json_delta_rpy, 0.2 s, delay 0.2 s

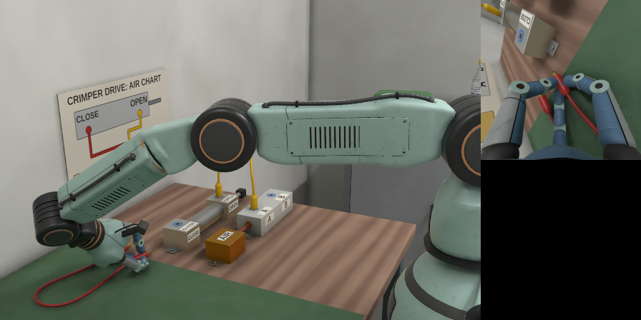R 623 38 14, -3 -77 -64, 2 64 -77, 14, tips 0 -14 144, 14 4 144, -15 5 144. Base. Camera -81 837 557, 47 -83 -31, -88 -48 -2

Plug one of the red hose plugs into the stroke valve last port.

{"arm": {"position": {"x": 0.4, "y": 0.3, "z": 6.7}, "grip": 0.00}}
